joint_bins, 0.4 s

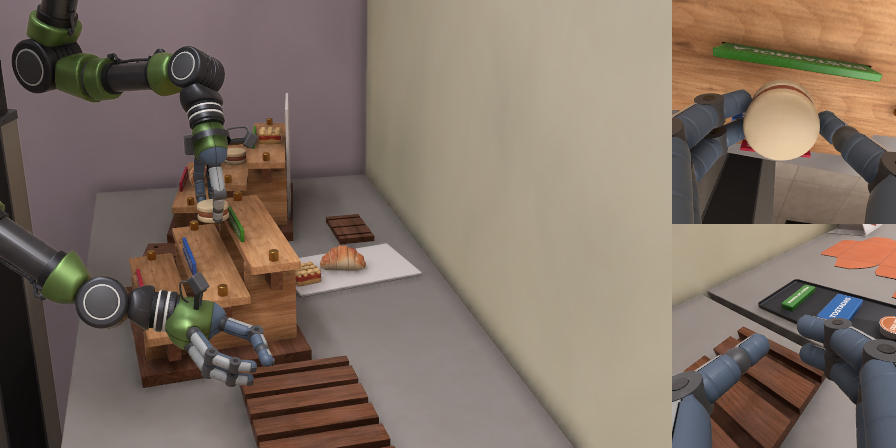R joints 1 -23 80 144 -26 -50, 460 -255 142, 87 -43 -26, -45 -90 0, 21, tips 0 -20 145, 12 18 147, -12 19 147. L joints -18 -30 129 27 -69 135, 295 102 227, 0 -1 -100, 51 -86 1, 45, tips 0 31 145, 12 -31 147, -12 -31 147. Torso joints 816. Base. Camera 746 -1242 753, -16 92 -37, 99 17 0

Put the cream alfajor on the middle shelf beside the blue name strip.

128 128 128 128 128 128 41 128 128 128 128 128 128 128 128 128 124 129 109 132 145 119 62 128 128 128 128 128 128 128 128 128 128 128 128 128
